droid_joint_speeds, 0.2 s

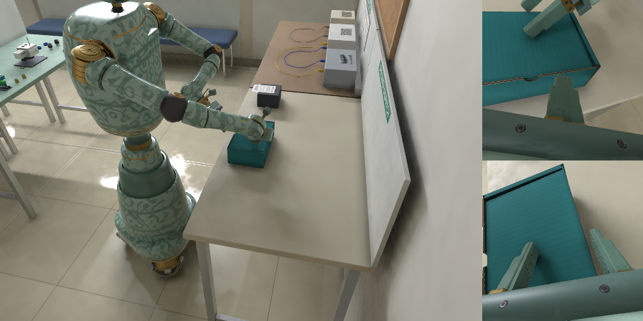R joints 77 13 -104 44 -51 56 -95, 584 -12 91, 3 73 -69, 99 -10 -7, 68. L joints 58 24 -102 116 14 -84 -69, 426 -17 111, 76 -37 -53, -44 -90 0, 0. Torso joints 379. Base. Camera 772 -1173 919, -18 75 -63, 98 22 -2

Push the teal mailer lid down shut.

[0.21, 0.14, -0.04, 0.32, -0.05, -0.05, 0.25, 0.38, -0.25, 0.26, 0.18, 0.18, -0.18, -0.04, 0.42, 0.64, 0.000, 0.000, 0.000, 0.00]
